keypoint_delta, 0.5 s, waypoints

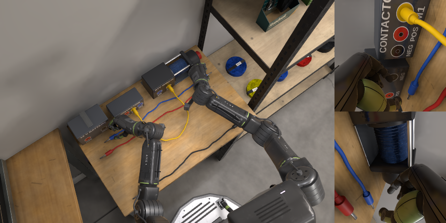R 173 1352 688, 53 71 47, -63 -5 78, 17, tips 15 24 124, 15 70 125, 6 43 74, -10 41 66, -22 40 59. L -215 1350 412, -65 70 -30, 48 7 -88, 18, tips 15 -24 124, 15 -70 125, 7 -44 74, -10 -40 66, -21 -39 60. Base. Camera 1408, 1 94 35, 100 -1 0

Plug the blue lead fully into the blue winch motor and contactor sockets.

R502545508501499497508501491t501501500i500498500m500500500r500500500l501500501 L491545500504501496506503487t500499500i499502500m500500501r500500500l500499500 B500500500
